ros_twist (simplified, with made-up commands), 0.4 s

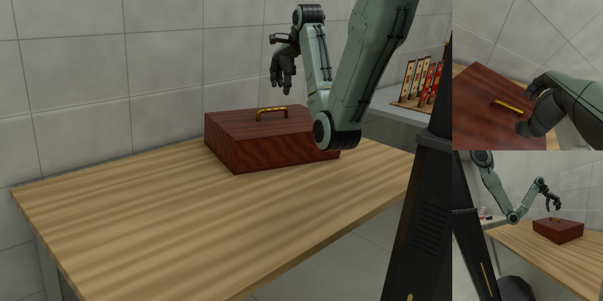R 512 -245 245, 1 -6 -100, 85 -52 4, 66, tips 19 14 149, 31 98 150, 8 99 150, -14 48 80. Base. Camera -281 771 555, 66 -64 -40, -69 -73 3

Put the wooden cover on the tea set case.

finished: true
